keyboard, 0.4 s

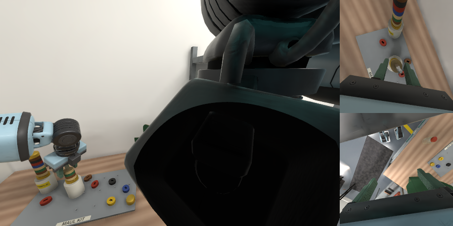R 56 149 88, 0 100 0, -93 0 36, 110. L -419 378 358, -39 91 14, 31 -1 95, 42. Base. Camera 523, 0 34 94, 100 0 0

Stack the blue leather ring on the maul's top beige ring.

L> d49 r11 s6 i1 e6 j1
